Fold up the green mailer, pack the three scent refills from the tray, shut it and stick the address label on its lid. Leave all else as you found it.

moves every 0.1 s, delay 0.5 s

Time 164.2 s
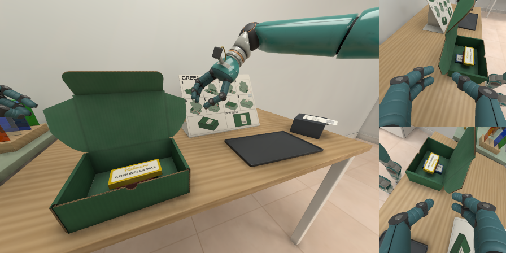C523 R510524356436574481445473579034t500474646i512525647m488525647e591489306 L410524320563565542554501416034t500526645i512475647m488475647e377498223 E481524

R500500500
hold
hold
hold
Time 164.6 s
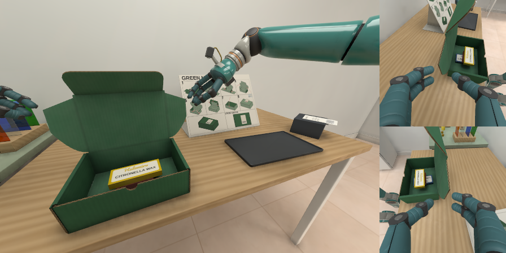C523 R505523357426566487480496598034t500474646i512525647m488525647e593492305 L410524320563565541554501416034t500526645i512475647m488475647e378498223 E481524

E509500
E531500
E557500
E572500
E564500
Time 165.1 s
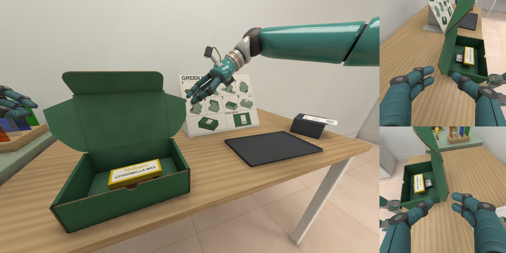C523 R504523356425565488484500599034t500474646i512525647m488525647e594492305 L410524320563565542554501416034t500526645i512475647m488475647e378498223 E481524

hold
hold
hold
hold
